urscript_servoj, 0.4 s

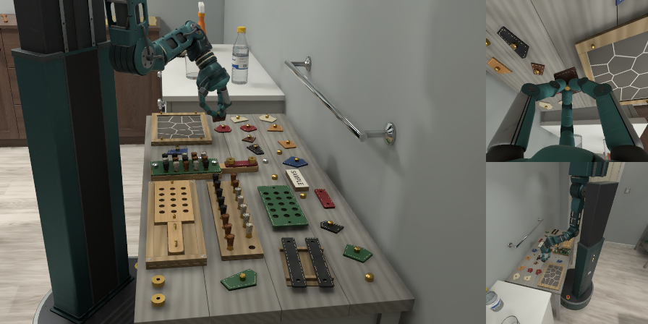R joints -93 -2 101 -42 -97 -72, 145 326 96, 5 26 -96, -96 27 2, 8, tips 0 -11 152, 11 6 152, -11 6 152. Torso joints 762. Base. Camera 821 -853 576, -40 81 -43, 89 46 5
servoj([-1.6220, -0.0428, 1.7705, -0.7259, -1.6952, -1.2517])
rq_move(242)
set_thumb([0.000, -0.011, 0.152])
set_index([0.011, 0.006, 0.152])
set_middle([-0.011, 0.006, 0.152])
set_torso([0.762])
set_base([0.000, 0.000, 0.0000])

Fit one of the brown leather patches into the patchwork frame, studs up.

servoj([-1.6904, -0.1278, 1.8460, -0.6939, -1.4245, -1.8275])
rq_move(255)
set_thumb([0.000, -0.006, 0.149])
set_index([0.004, 0.002, 0.148])
set_middle([-0.004, 0.002, 0.148])
set_base([0.000, 0.000, -0.0006])
